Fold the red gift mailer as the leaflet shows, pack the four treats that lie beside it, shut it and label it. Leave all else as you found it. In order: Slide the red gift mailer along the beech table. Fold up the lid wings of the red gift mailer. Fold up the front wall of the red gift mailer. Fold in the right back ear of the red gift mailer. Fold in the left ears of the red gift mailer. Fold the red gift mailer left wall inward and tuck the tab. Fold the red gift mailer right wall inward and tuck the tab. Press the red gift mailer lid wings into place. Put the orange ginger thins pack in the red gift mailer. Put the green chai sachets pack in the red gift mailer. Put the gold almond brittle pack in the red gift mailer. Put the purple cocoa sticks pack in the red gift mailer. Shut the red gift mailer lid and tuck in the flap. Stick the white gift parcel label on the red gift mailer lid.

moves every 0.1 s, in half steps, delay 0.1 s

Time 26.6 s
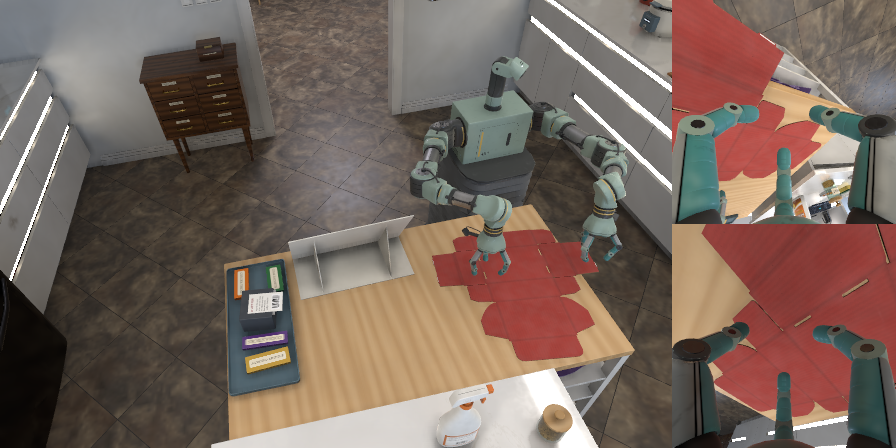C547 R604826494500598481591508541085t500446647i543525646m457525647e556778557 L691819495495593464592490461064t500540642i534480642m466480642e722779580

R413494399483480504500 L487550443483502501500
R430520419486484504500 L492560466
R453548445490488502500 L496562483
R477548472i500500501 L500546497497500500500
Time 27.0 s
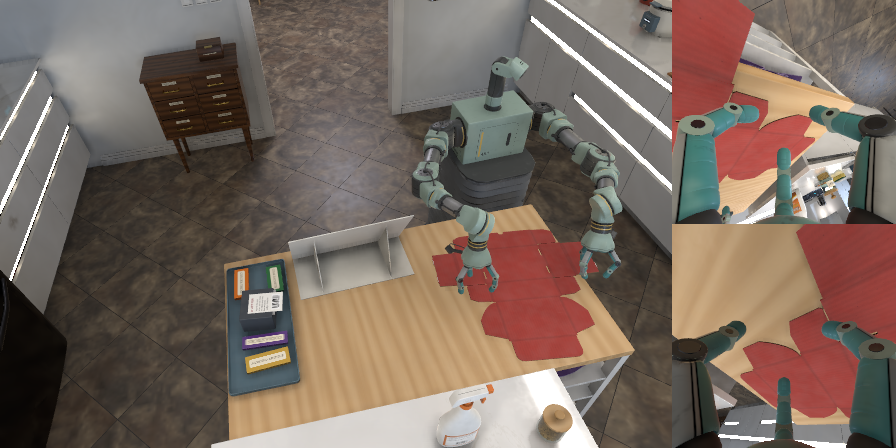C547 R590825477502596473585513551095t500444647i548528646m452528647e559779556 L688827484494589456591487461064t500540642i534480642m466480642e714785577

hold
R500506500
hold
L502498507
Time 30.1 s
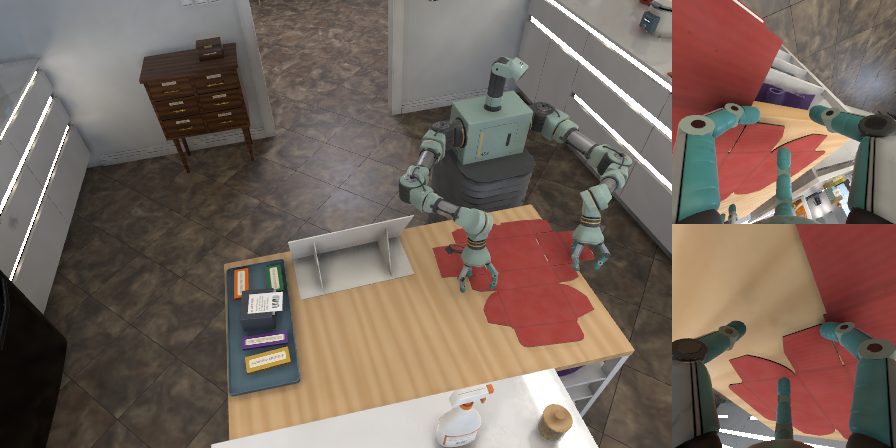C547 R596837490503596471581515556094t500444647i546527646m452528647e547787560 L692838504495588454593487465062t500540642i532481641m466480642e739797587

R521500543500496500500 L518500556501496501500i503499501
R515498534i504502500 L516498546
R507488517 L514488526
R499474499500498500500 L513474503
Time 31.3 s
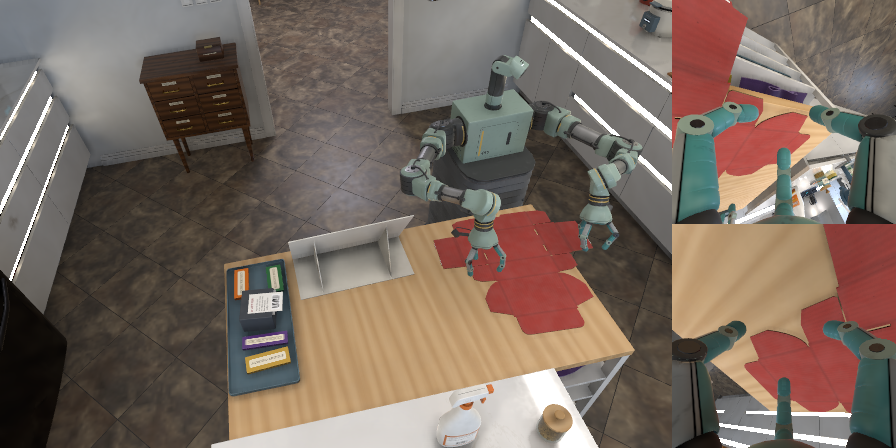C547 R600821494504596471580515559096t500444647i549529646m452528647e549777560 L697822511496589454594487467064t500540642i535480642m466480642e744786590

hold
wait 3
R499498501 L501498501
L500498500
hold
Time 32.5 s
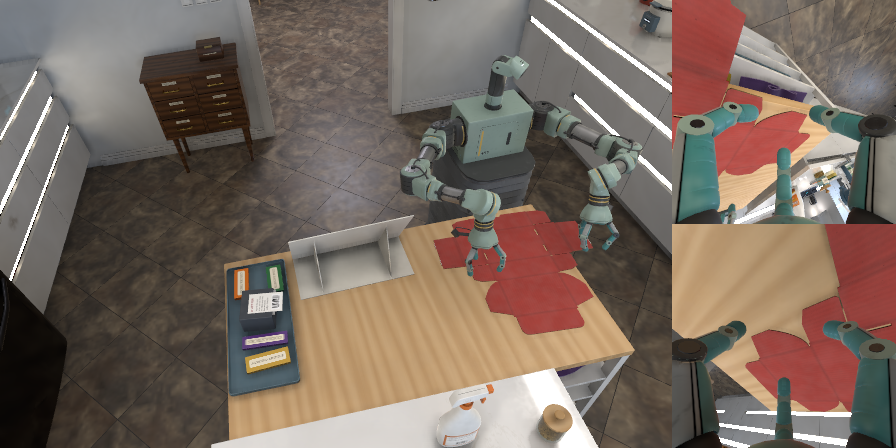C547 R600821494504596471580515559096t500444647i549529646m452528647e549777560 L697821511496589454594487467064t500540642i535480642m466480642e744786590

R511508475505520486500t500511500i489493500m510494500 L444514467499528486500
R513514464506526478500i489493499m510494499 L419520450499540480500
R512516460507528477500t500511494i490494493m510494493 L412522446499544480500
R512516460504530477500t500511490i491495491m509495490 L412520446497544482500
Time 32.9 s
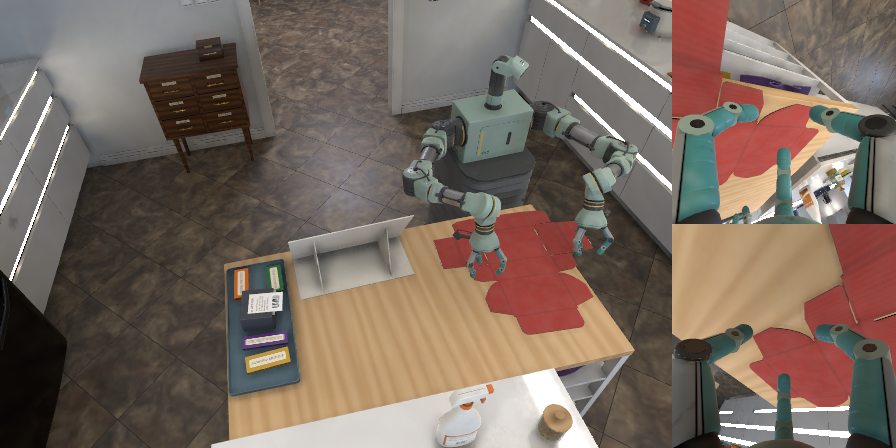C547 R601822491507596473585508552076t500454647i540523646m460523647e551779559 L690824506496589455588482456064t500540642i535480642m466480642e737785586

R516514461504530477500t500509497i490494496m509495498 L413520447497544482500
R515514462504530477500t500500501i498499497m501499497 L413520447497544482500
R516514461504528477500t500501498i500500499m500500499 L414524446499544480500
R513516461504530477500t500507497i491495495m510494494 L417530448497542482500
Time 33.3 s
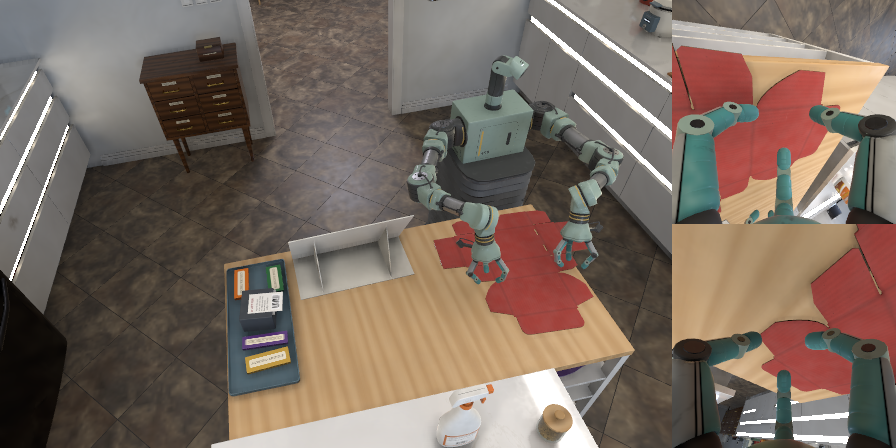C547 R604825483516595474593495537054t500464641i529517639m470518641e556783557 L675828496494589455571473436064t500540642i535480642m466480642e721785579

R516516461504530477500t500499499i501501499m500500498 L425538455498540485500
R513524464504528477500t500500499i501501500m499501500 L447550469498528487500
R516530466504526480500t500504497i495497497m504498497 L471556485498516493500
R513536477502520486500t500499498i503501500m497502500 L490552496
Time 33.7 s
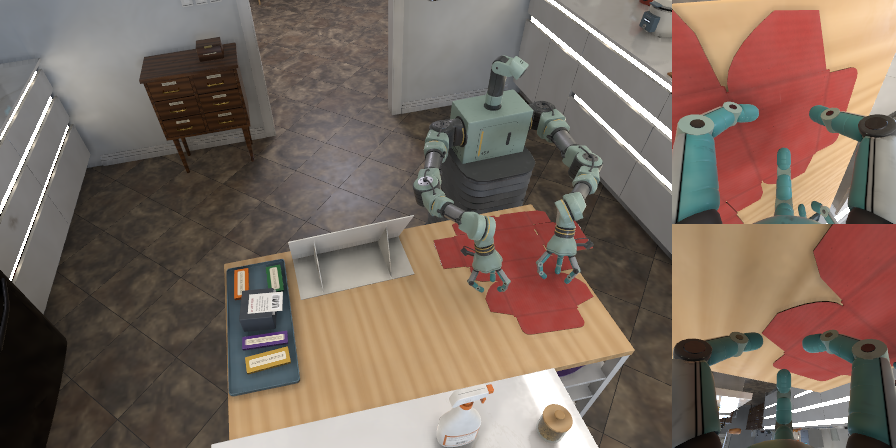C547 R606828476524593474596481520051t500465639i528516637m472516637e561786555 L662834488492590457552467421064t500540642i535480642m466480642e702787575

R511538488501512490500t500498499 L499540501
R505538497 L500534503i501498501
R503540500m498501500 L499538501i504496503
R501532499i501501500 L499536499i506494504
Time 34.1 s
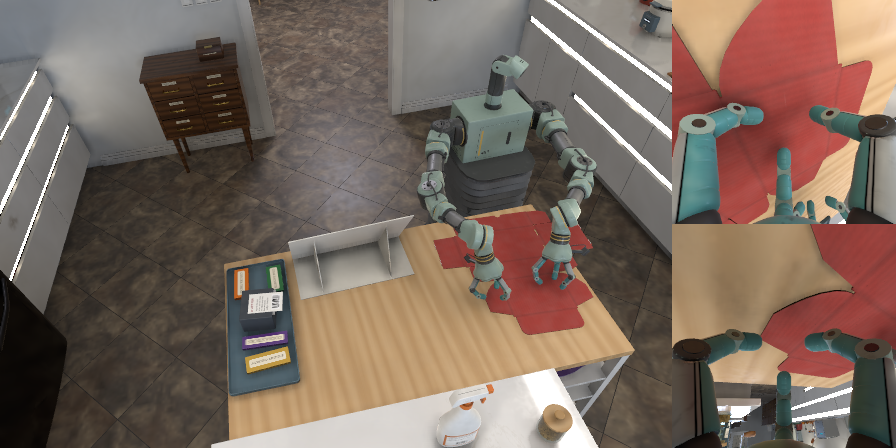C547 R608834473528592472596474511053t500465637i530517637m470517637e564791554 L661839488493590457549465420060t500540642i530485639m466480642e700791574

Li508492506
Li510489507
Li511487509
L498530496i513486509
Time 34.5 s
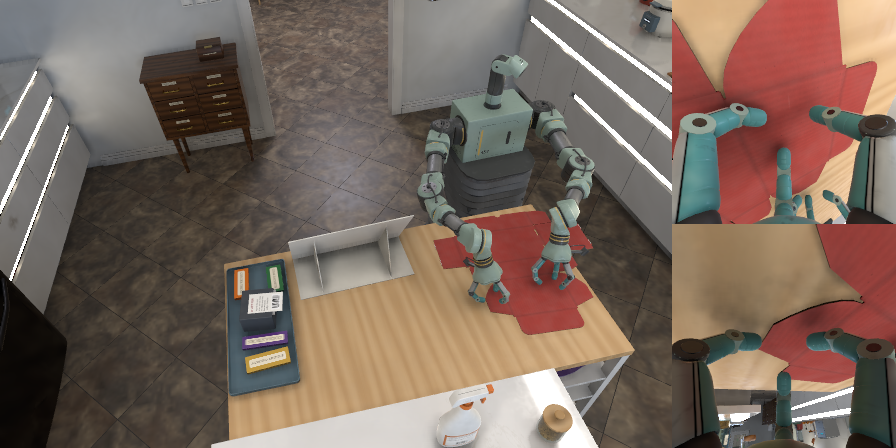C547 R608838473529592472596474511055t500464637i531518637m470518637e565794554 L661840488494590457549466420058t500540642i528487636m466480642e698791574

Li514484510
Li516483510
R501500499 Li517482509
R501502496 Li518481508
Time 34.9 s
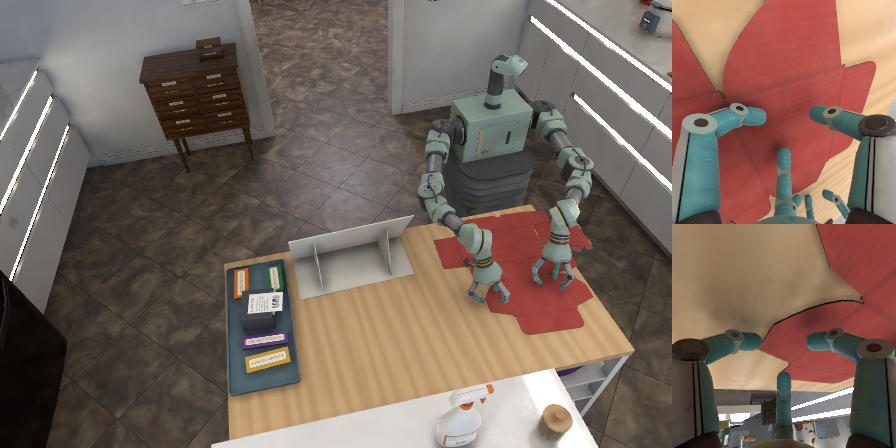C547 R608838473529592472596474511055t500464637i531518637m470518637e565794554 L661840488494590458549466420059t500540642i529486638m466480642e698791574

Li518480507
R501502496 Li518479507
Li519478507
Li519478506
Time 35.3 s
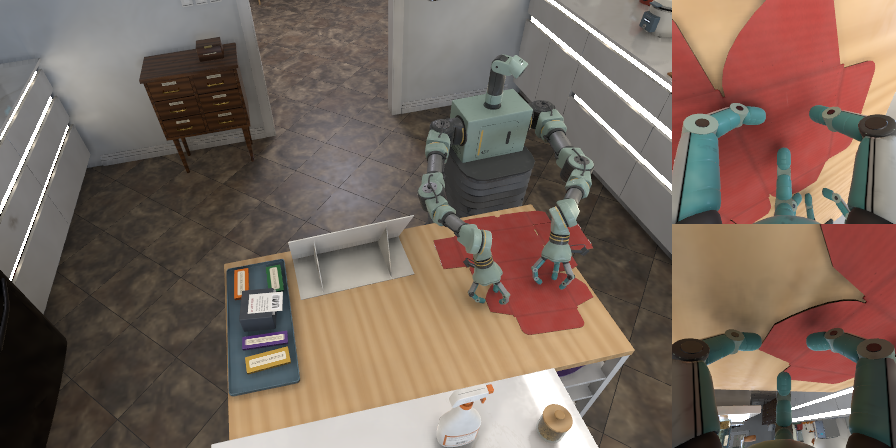C547 R608839473529592472596474511055t500464637i531518637m470518637e565794553 L661840488494590458549466420059t500540642i529486639m466480642e698790574

Li520477506
Li520477506
R503504500 Li521476505
R506514500 Li521475505
R510522501 Li522475505
R519518503 Li522475505
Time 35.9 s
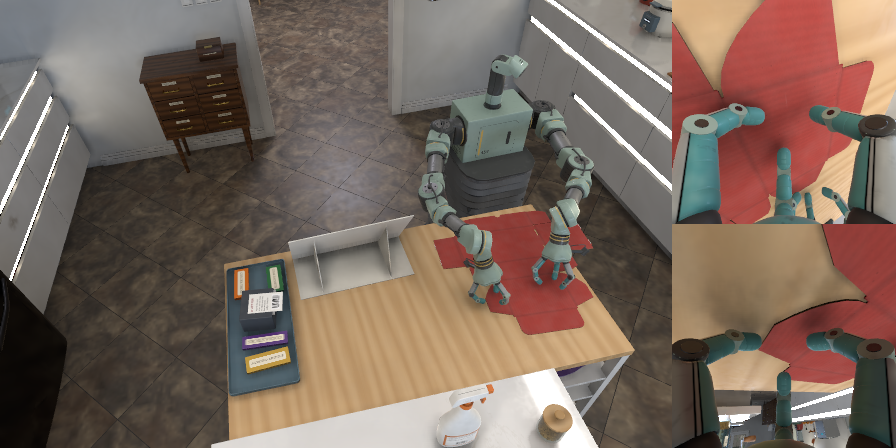C547 R608839473528592472596474511055t500464637i531518637m470518637e565794553 L661839488494590458548465420060t500540642i530484640m466480642e697790574

R524510503 L499538499i522474504
R527502503 Li523474504
R526502501 Li523473504
R520500502501500501500
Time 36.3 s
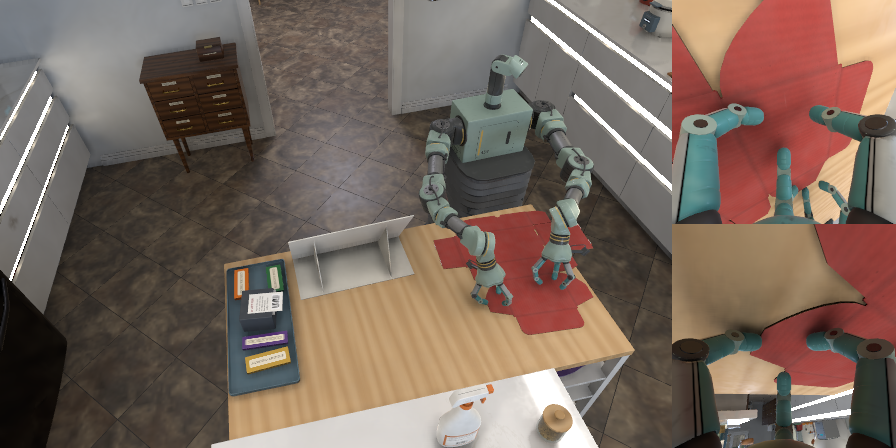C547 R611841473528592472596474511055t500464637i531518637m470518637e567795553 L661839488494590457548465420060t500540642i530484640m466480642e697790574

R516498500 Li524473504
R513494501501500499500t500504500 Li524473503
R510488501t500506499 Li524472503
R513484501500500494500t500507498
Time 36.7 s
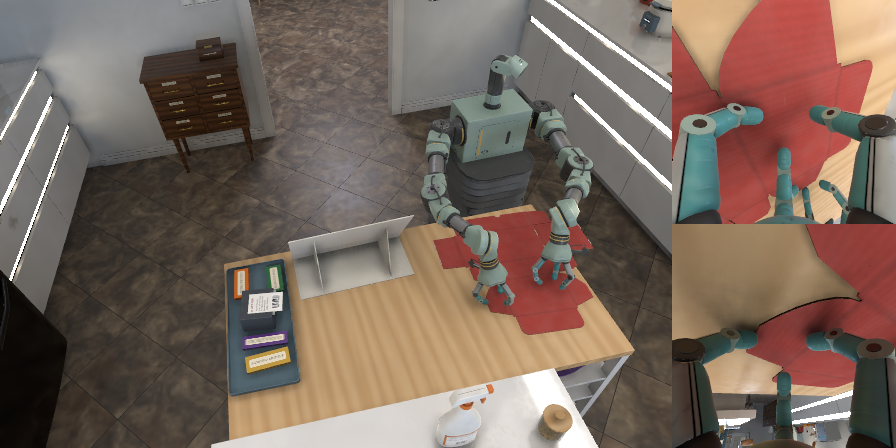C547 R612841473527592472596475511058t500460638i531518637m470518637e568795553 L661839487494590457548465420061t500540642i531483640m466480642e697790574

R513480501t500509497
R514478502500498494500t500510497 Li524472503
R514476502501498496500t500511497
R517474502501498493500t500512496 Li524471503
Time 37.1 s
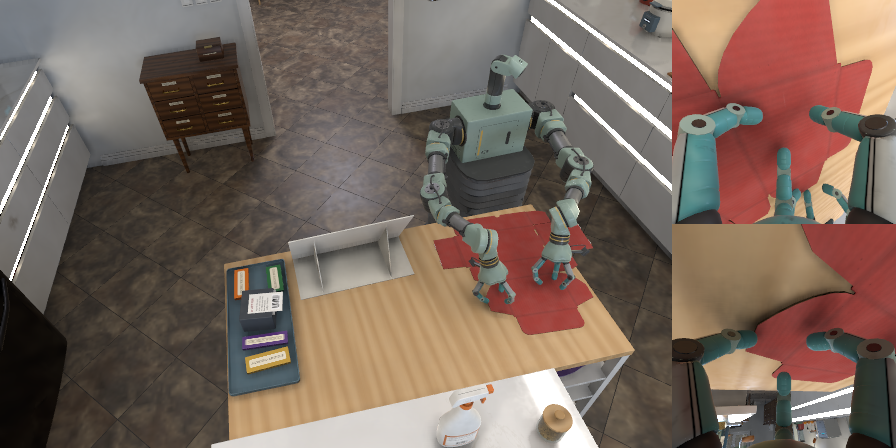C547 R612838473529592472596473510058t500459638i531518637m470518637e567794553 L661839487494590457548465420061t500540642i531483639m466480642e697790574

R519472503t500513496
R521470503501498493500t500513495 Li525471502
R524468503501498493500t500514495
R527468503502498491500t500514495
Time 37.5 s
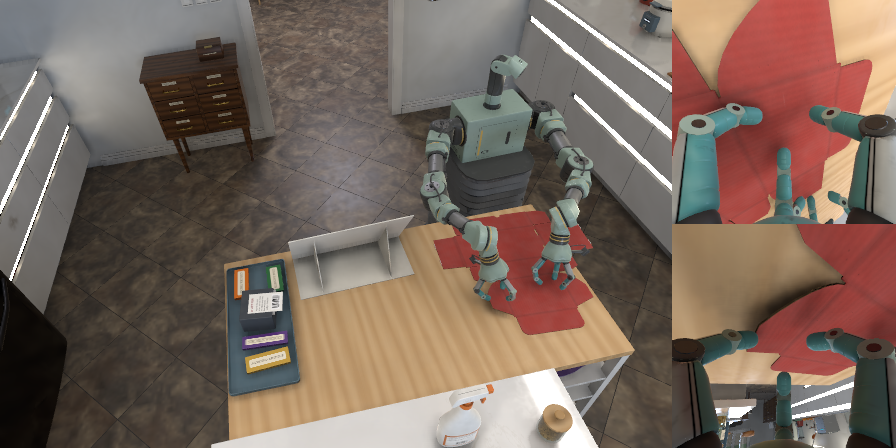C547 R613834473531591472595471510057t500461638i531518637m470518637e568792553 L661839487494590457548465420061t500540642i531483639m466480642e697790574

R529472504502498491500t500513495
Li525470503
hold
Rt500504500
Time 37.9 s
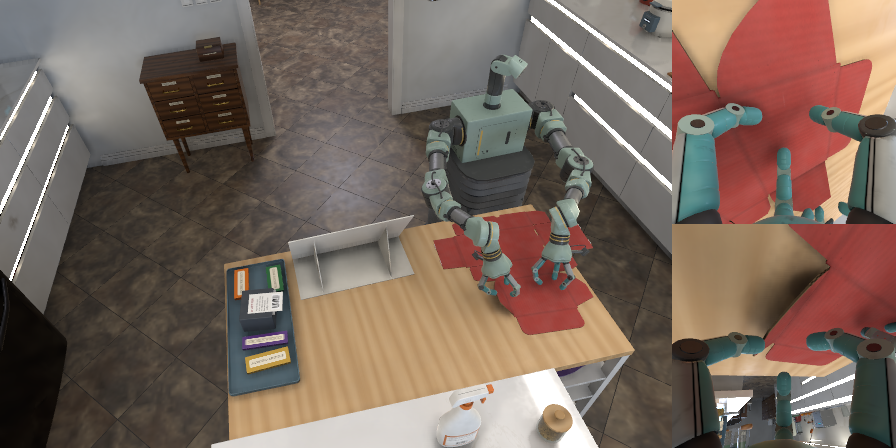C547 R616829473534590473594468511051t500470633i531518637m470518637e569789553 L661839487494590457548465420061t500540642i531482639m466480642e697790574

Rt500501502 Li525471502
R507506504t500499502
R507506504t500497503
R492504501502500494500t500496503
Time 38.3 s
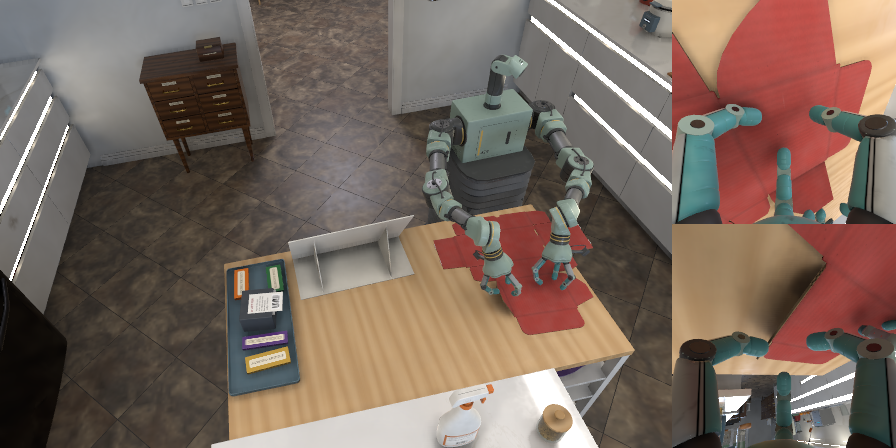C547 R616828473535590473594467511049t500473632i531518637m470518637e569789553 L661839487494590457548465420061t500540642i531482639m466480642e697790574

R470500495501500490500t500496503
R454512492499502486500t500497503 Li526471503
R447524491496504483500t500497501 L500536503
R459532495495504485500 L498508509499496507500
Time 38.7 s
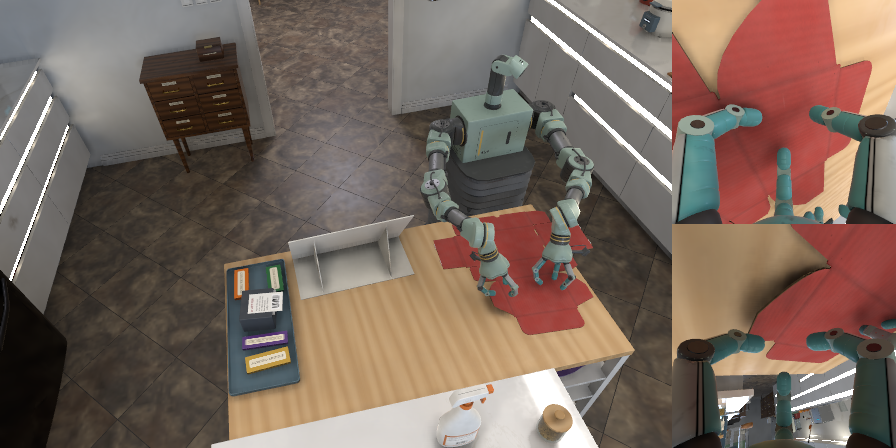C547 R613829473538588473592464511052t500468636i531518637m470518637e567790553 L661839487494590457548465420061t500540642i530482639m466480642e697790574

R474534499t500498500 L498472520501494511500
R492528501495502493500 L497460546503488521500
R499524504496502496500 L498466575503482532500i523477500
R502522507494502498500 L498480599505476539500i513485498
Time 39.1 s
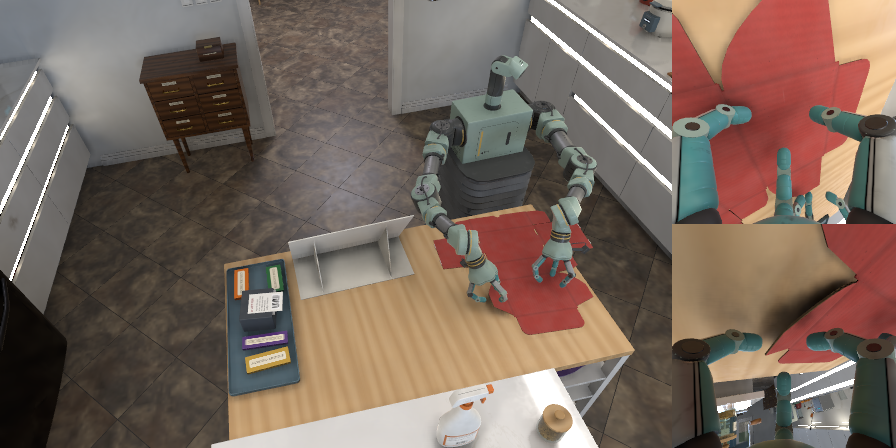C547 R607835471544585471590457510054t500465636i531518637m470518637e560796555 L660836489492591458551468420073t500540642i541467644m466480642e701788575

R502522507496502499500 L497488609508472542500i503496499
R502516504 L494490612511472542500i496502500
L494492609511472542500i486516501
R500502503 L494492609511474542500i483520500e583566536
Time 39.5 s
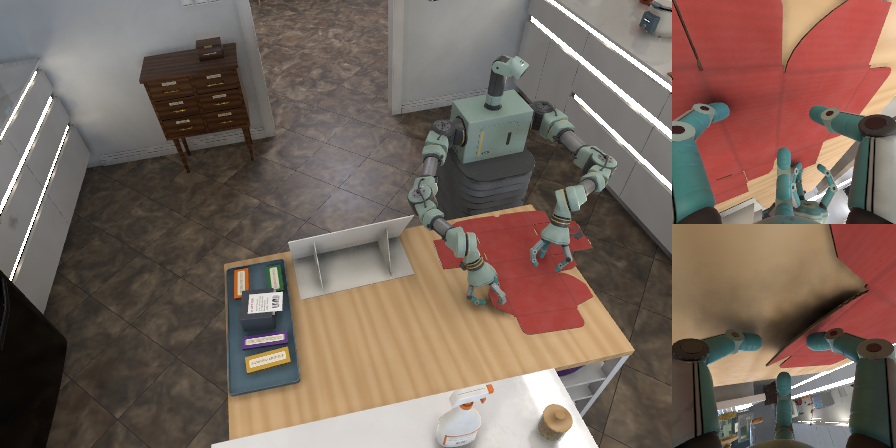C547 R607839472544584468590457510054t500465636i531518637m470518637e557799556 L659833505478589459567484428083t500540642i552456642m466480642e721792579

L496492611511474542500i486518499e576566538
L496492611513474543500i493512499e571570541
L495490608513474543500e564566543
L494492609513472543500e552572543
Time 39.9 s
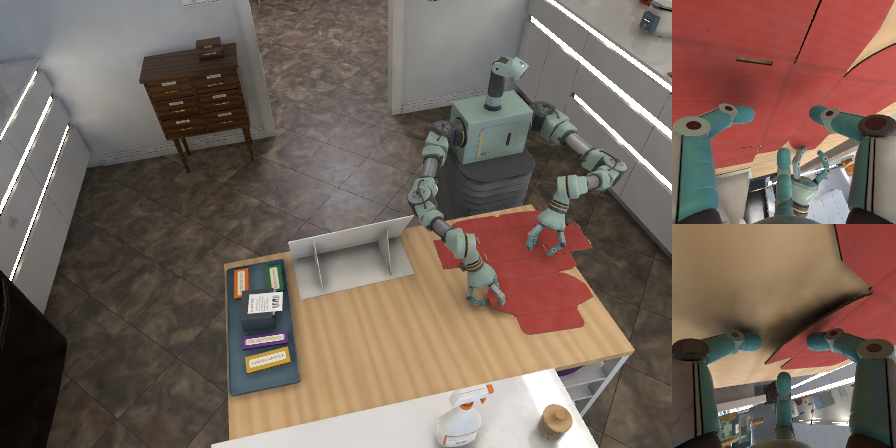C547 R607839471544584468589456510054t500465636i531518637m470518637e557800556 L657833522464584460579505439066t500540642i536477642m466480642e734802585

L495494608512474540500i499502500
L495506600507478538500
L498522587499486534500
L498538565495492527500
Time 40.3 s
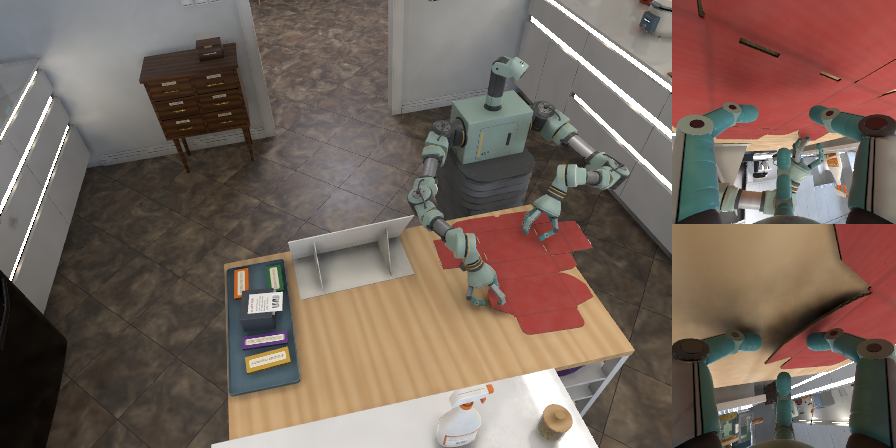C547 R607839471544584468589456510054t500465636i531518637m470518637e557800556 L656832540451576458583527452064t500540642i535480642m466480642e743814592

L500544545493496520500
L500544527494500513500
L499542513
R513500503 L499532507
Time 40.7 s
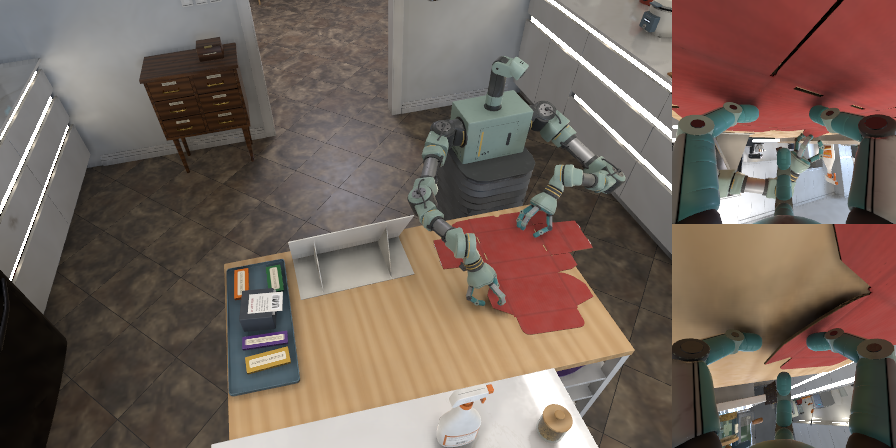C547 R607839472544584468589457510054t500465636i531518637m470518637e557800556 L655838548443568454581537454064t500539642i535480642m466480642e747827601

R530502505499500501500 Lt500502501
R543504506499500507500 Lt500504502i503502501
R550502507498500509500 Li504503501
R559492512495498503500 L496526507t500506503
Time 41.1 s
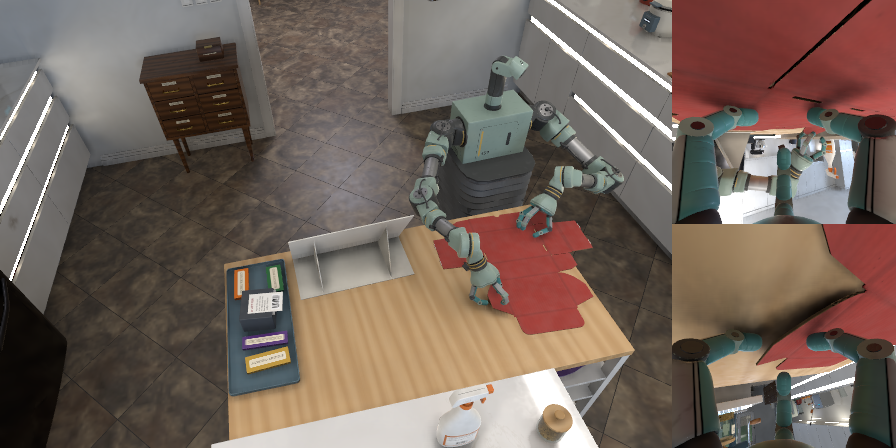C547 R611840472543584468590457510054t500465636i531518637m470518637e559800556 L656839548442565451580535452061t500537640i531477641m466480642e748829603

R568482517490492494500 Li505504501
R561470519486488485500 Lt500507503
R546458517487486481500 Lt500508503i506504501
R527450518489484477500 Lt500509504i506505502
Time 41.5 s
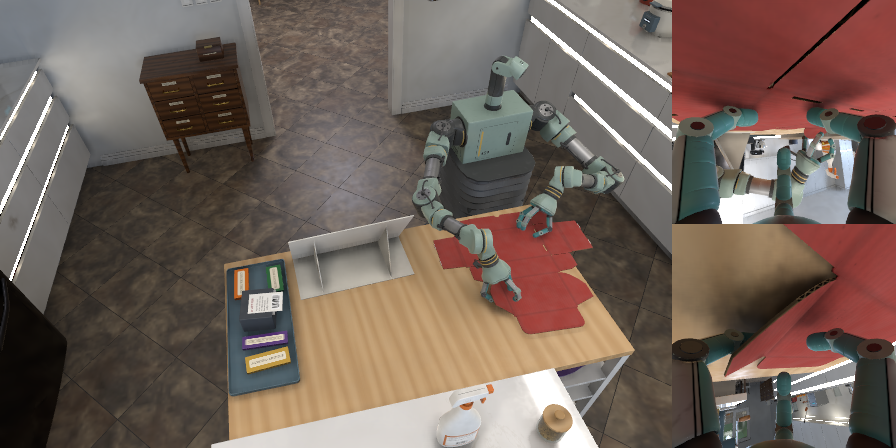C547 R621838474545582465589457515055t500464637i531518637m470518637e561802555 L656839548442565451580535452061t500536640i531477641m466480642e748829603

R516446522488480474500t500501500 Li507505502
R509444526485474471500t500502500 Li508506502
R505446528485472471500t500504499 Lt500509503
R504458522489478477500t500506499 Li509506501
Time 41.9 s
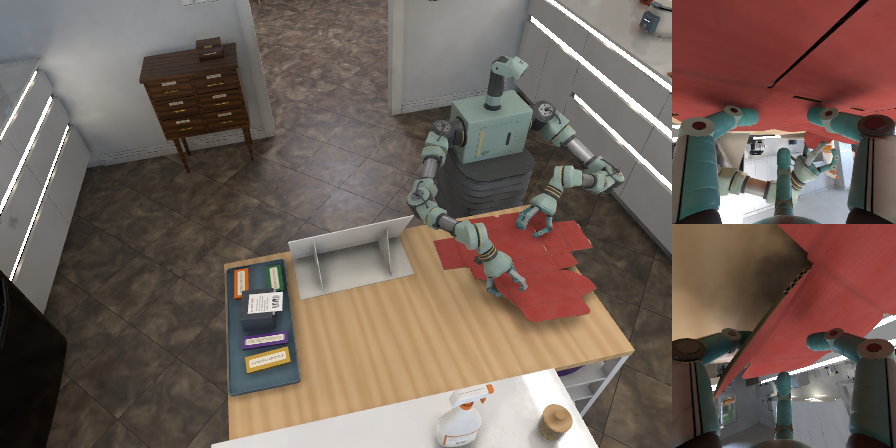C547 R625829477560572465580447527057t500461638i531518637m470518637e556804557 L656839548442566451581535452061t500537641i531478642m466480642e748829603

R505474515493486486500t500507498 Li510507501
Rt500507498 Li511507501
Rt500508498 Li512507501
Rt500508498 Lt500508502i512507500
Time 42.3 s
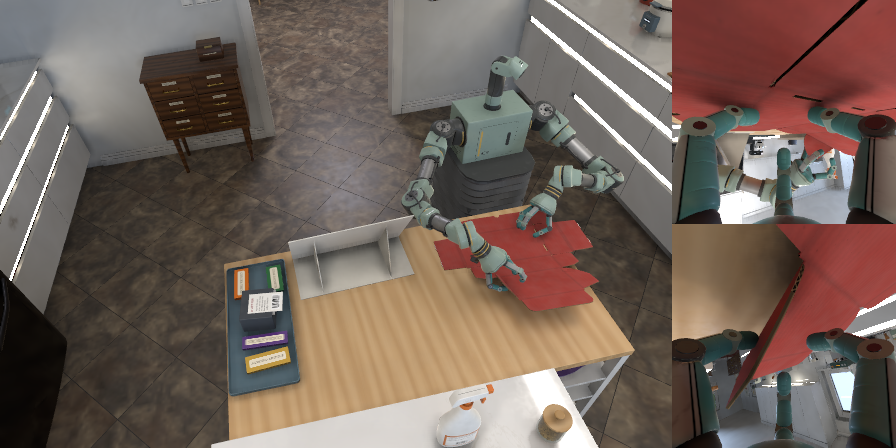C547 R625824479570564468572441538057t500461638i531518637m470518637e553805559 L655839548443566451581535453061t500538641i531479642m466480642e748829603

L496528507507502501500i513507500
Rt500507497
Rt500507497 Lt500507503i514507501
R509490508500494497500t500503503i506503508m494504508 L498528506i515507501
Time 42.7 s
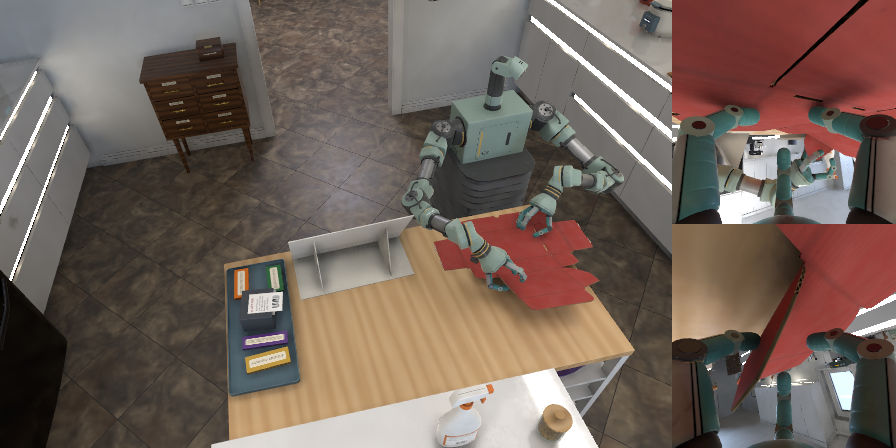C547 R625824479570564468571441538055t500464637i531518637m470518637e552805559 L655839548443566451581535453061t500538640i531479641m466480642e748829603

R511472518494482492500t500490511i513508510m488507509
R512454529488470489500t500481511i518510508m482510508 Lt500506503i516508501
R508446539484464491500t500482506 Li517508501
R498446544481464494500
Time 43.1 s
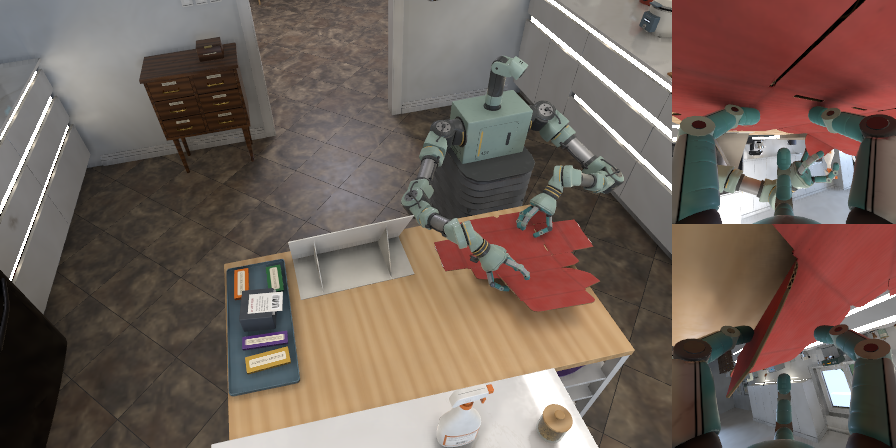C547 R625821481574561471567440545082t500450647i543525646m458524645e552805559 L655839548443566451581535453061t500538640i531480641m466480642e748829603

R492448546481466497500i503502500 Lt500505503i518507501
R489450549480466498500
R490454550482466500500t500505499m499501500 Li519507501
R489458552480468501500t500507499 Li520507501
